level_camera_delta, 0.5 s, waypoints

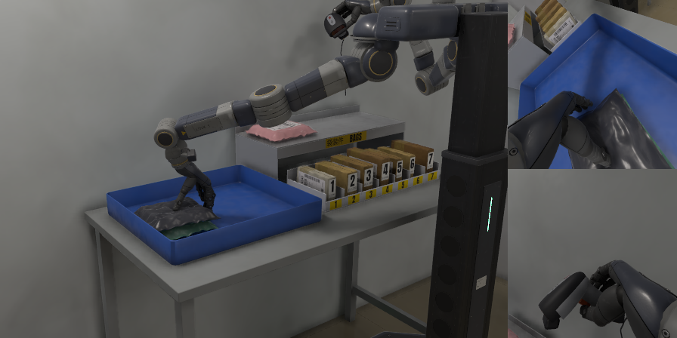R 298 124 2120, -69 73 2, -55 -54 64, 37, tips 16 17 124, 21 70 125, 4 70 125, -12 69 122, -28 67 109. L -179 602 1535, -19 97 -14, -80 -24 -55, 96, tips 15 10 124, 21 -101 126, 4 -103 125, -13 -104 122, -27 -101 104. Base. Camera 1461, 0 30 95, 100 1 0

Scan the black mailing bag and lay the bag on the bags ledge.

R500499501500500500486t501529493i499486496m500491497r501495499l500500500 L501501499500500500476t500490501i500502500m500508500r500507500l500508504 B500500500
